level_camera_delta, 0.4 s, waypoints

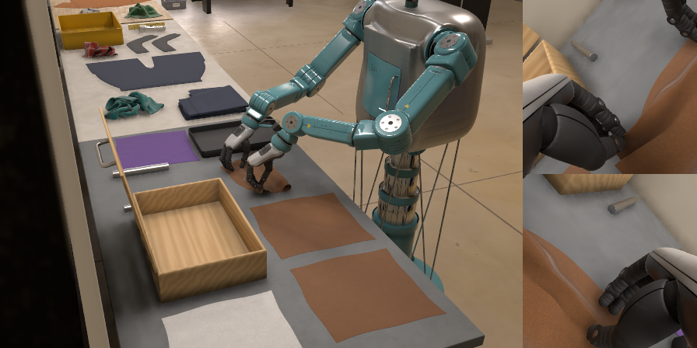R -82 871 1628, -2 100 -1, -86 -2 -51, 24, tips 15 28 124, 21 67 125, 4 68 125. L -6 851 1475, 0 100 0, 98 0 22, 0, tips 16 -45 122, 23 -54 124, 5 -51 123. Base. Camera 1736, 0 48 87, 100 0 0

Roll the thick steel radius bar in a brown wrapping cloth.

R502502501500500500493t500503499i500497500m500497500 L500500500t503473485i496520490m500507496
